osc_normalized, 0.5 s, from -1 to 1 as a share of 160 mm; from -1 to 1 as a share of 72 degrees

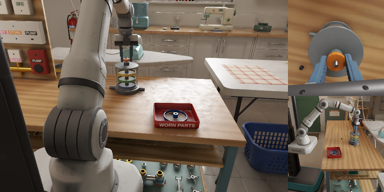R 670 141 170, 0 0 -100, 47 -88 0, 34. Base. Camera -239 -246 431, 86 28 -43, 31 -95 2

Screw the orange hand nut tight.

[-0.002, 0.001, -0.001, 0.001, 0.001, 0.013, 0.11, 0.000, 0.000, 0.000]
